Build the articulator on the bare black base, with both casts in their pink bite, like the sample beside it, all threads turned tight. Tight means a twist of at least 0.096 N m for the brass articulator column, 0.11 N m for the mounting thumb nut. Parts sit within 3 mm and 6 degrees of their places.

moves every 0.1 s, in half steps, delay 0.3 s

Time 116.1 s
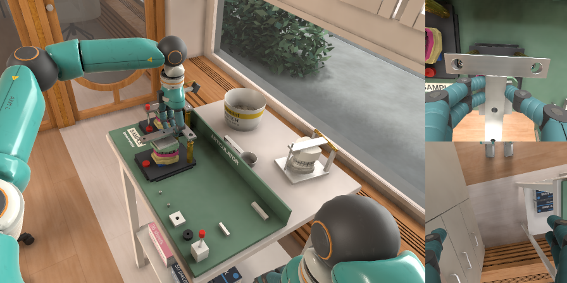C540 R537616286500600501459499591126t500425646i512574647m488574647e546570212 L481640421499600499553500415021t500518645i512481646m488481646e413582392

L500512500
hold
hold
Lt500489496i500509497m500509497
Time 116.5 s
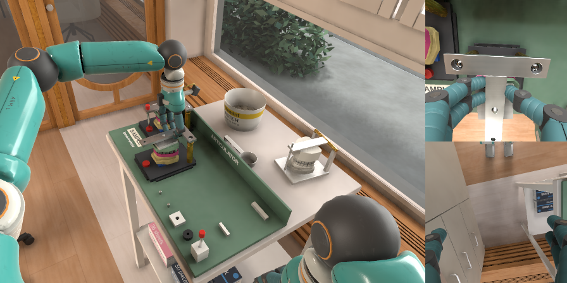C540 R537616286500600501459499591126t500425646i512574647m488574647e546570212 L481642421499600499553500415021t500519645i512481646m488481646e413582392

L500502500500498500500t500496499i500503499m500503499
Lt500501500i500499500m500499500
L500498500500500500500
L501482498500496500500t500502500i500498500m500498500
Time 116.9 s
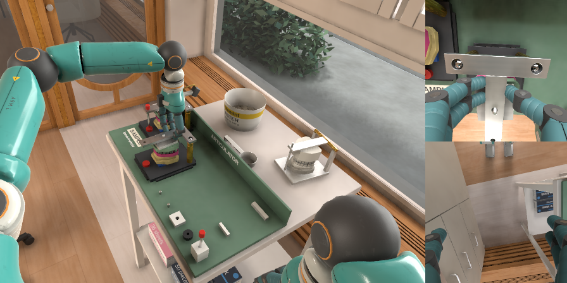C540 R537616286500600501459499591126t500425646i512574647m488574647e546570212 L481642421499600499553500415021t500519645i512481646m488481646e413583392

L503464490500486500500m500498500
L506462466500472500500t500503500i500499500
L512470442500460500500i500499500
L518486415500448500500t500503500m500499500
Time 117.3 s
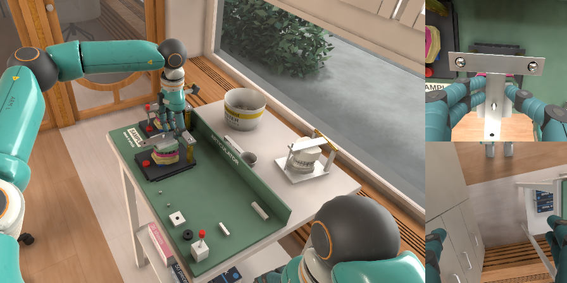C540 R537616286500600500459500591126t500425646i512574647m488574647e546570212 L482640421499600499556500417025t500521645i512479646m488479646e413582392

L525502396500438500500
L527516386498432499500
L526524383498428499500i500499500
L525532384498428499500e529500501
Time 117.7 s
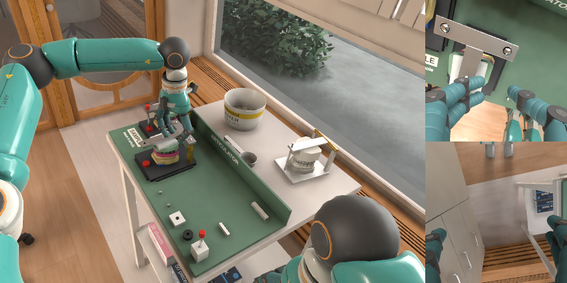C540 R537616286500600501459500591126t500425646i512574647m488574647e546570212 L485635406499600500580500439029t500524645i512478646m488477646e412580391

L527534386500428500500
L527538386500428500500
L527542390498428499500
L522550401497432501500
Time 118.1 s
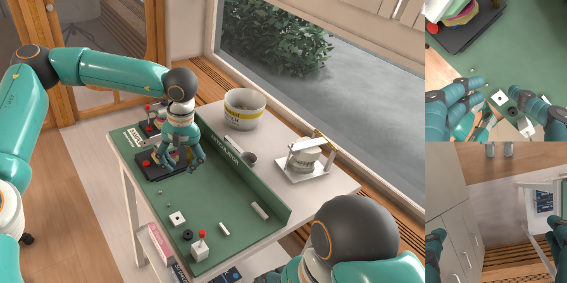C540 R537616286500600500459500591126t500425646i512574647m488574647e546570212 L490641381500600500599500487031t500525645i512477646m488477646e415581392

L517554417497440501500
L511552446498456499500
L507544474500472500500
L502526492500486500500
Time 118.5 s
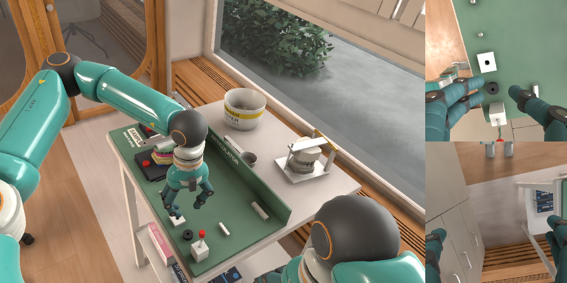C540 R537616286500600500459500591126t500425646i512574647m488574647e546570212 L496650358500600500593500537031t500525645i512477646m488477646e428584393

hold
hold
hold
L499516502
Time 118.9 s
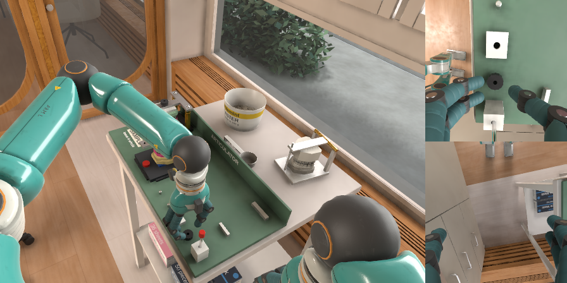C540 R537616286500600501459500591126t500425646i512574647m488574647e546570212 L497658352500600500585500553031t500525645i512477646m488477646e435589393

L499530502499500502500
L499532502
L502522501
L500512500
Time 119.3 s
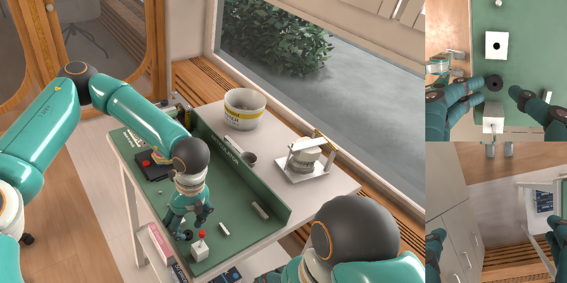C540 R537616286500600501459499591126t500425646i512574647m488574647e546570212 L497660353500600500585500553031t500525645i512477646m488477646e435589393

hold
hold
Lt500497500i500503500m500503500
Lt500496500m500504500
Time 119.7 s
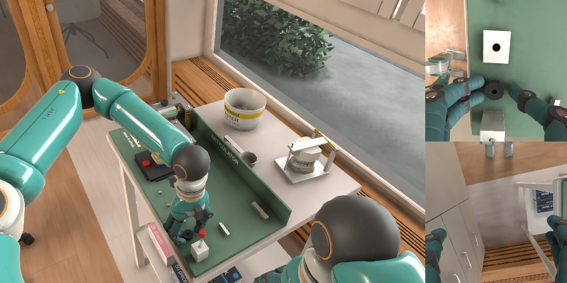C540 R537616286500600501459499591126t500425646i512574647m488574647e546570212 L497664353499600499585501553031t500525645i512477646m488477646e436591393

Li500504500m500504500
Lt500496500i500504500m500504500
Lt500496500m500504500
Li500504500m500504500
Lt500501500m500499500
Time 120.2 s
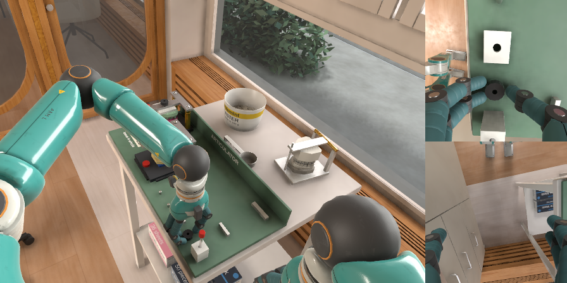C540 R537616286500600501459499591126t500425646i512574647m488574647e546570212 L497664353499600499585501553023t500521645i512480646m488481646e436591393

Li500504500m500499500
Lt500497499i500501500m500503499
Lt500492498i500502499m500506498
hold
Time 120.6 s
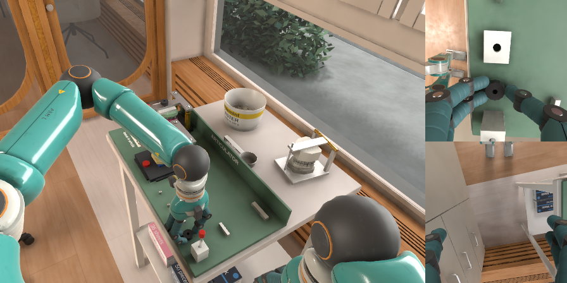C540 R537616286500600501459499591126t500425646i512574647m488574647e546570212 L497664353499600499585501553021t500520645i512483646m488481647e436591393

Lt500495498m500504499
Lt500495498i500504499m500505499
Lt500493498m500506499
Li500505498m500507498
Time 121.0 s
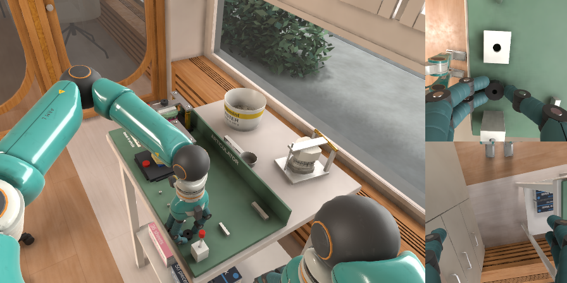C540 R537616286500600501459499591126t500425646i512574647m488574647e546570212 L497664353499600499585501553018t500518645i512483646m488482646e436591393

L500496500500498500500
L499482506500490500500i500505498e494484499
L495466516500478500500t500492498m500507498
L488454539500454500500t500492497
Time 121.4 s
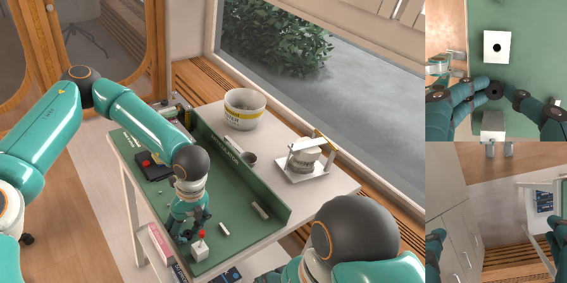C540 R537616286500600501459499591126t500425646i512574647m488574647e546570212 L497664353499600499585501553018t500518645i512484646m488482647e436591393

L478450564500428500500m500508498
L471446587500410500500t500492497i500505499
L466446599500402500500m500508497
L464448602500398500500t500492497i500506498
